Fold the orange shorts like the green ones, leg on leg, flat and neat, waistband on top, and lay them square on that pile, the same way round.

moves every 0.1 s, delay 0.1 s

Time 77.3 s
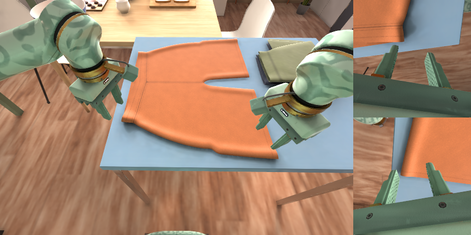C554 R559595301500600502468498595047e627534273 L459594324500600502465501406047e394550292 E500555

R511515499500514500500 L504515512501487499500
R510513499500513500500 L504514511501487499500
R509513499501512500500 L504513510500488500500
R508512499501511500500 L504512509500489500500
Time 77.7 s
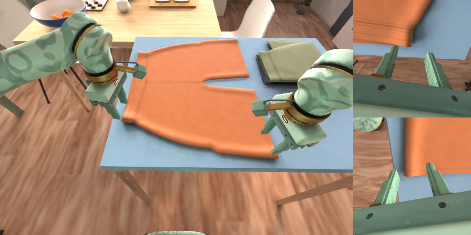C554 R563600300500600502485498599047e628536270 L461600328500600502481502402047e397553293 E500555

R509511499500511500500 L503512508501490500500
R507509499500510501500 L503510508501491500500
R506508499501508500500 L503509506500492500500e504501502
R504505499 L501505504
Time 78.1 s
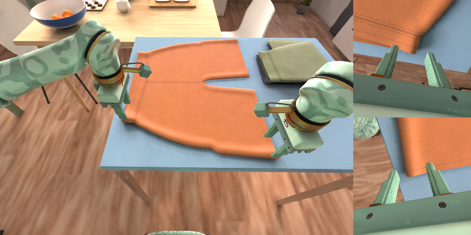C555 R567605300500600503501497600047e630539267 L462605332500600502496502400047e400556294 E500555

R501502499500501500500 L500501501
hold
hold
hold
R500499499
